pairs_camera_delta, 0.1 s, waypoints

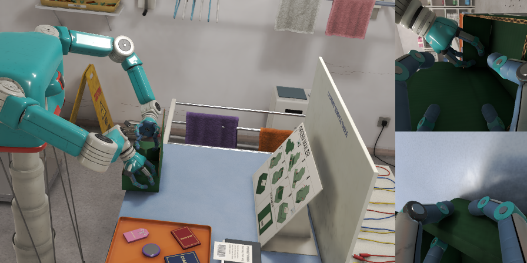R -178 184 1775, 52 77 38, -56 -3 83, 31, tips 0 -20 123, 20 0 123, 0 25 123, -20 0 123. L -201 40 1901, -1 62 -78, -76 50 41, 77, tips 0 45 123, 46 0 123, 0 -46 124, -45 0 123. Base. Camera 1087, 9 -87 -49

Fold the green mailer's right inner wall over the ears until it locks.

R: position x=+2 y=+0 z=-1 rotation rx=-0.4 ry=+3.4 rz=-6.1 grip=-6 thumb thumb_x=+0 thumb_y=+6 thumb_z=+0 index index_x=-6 index_y=+0 index_z=+0 middle middle_x=+0 middle_y=-1 middle_z=+0 ring ring_x=-3 ring_y=+0 ring_z=+0 | L: position x=-4 y=+10 z=+8 rotation rx=-0.3 ry=-0.5 rz=+0.7 grip=+10 thumb thumb_x=+0 thumb_y=+9 thumb_z=+0 index index_x=+0 index_y=+0 index_z=+0 middle middle_x=+0 middle_y=+0 middle_z=+0 ring ring_x=-13 ring_y=+0 ring_z=-1 | base forward=+0 left=+0 turn_left=+0.0
